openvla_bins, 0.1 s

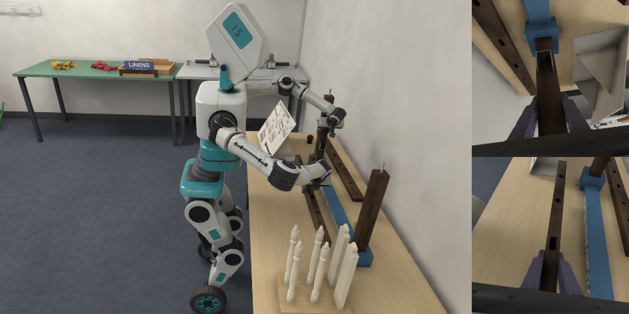R 339 159 1464, -2 43 90, 100 3 1, 26. L 496 -148 1757, -1 22 98, -100 -3 -1, 45. Base. Camera 958, 3 -87 -49

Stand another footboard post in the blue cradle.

128 128 128 128 128 128 0 128 129 129 128 128 128 69 128 128 128
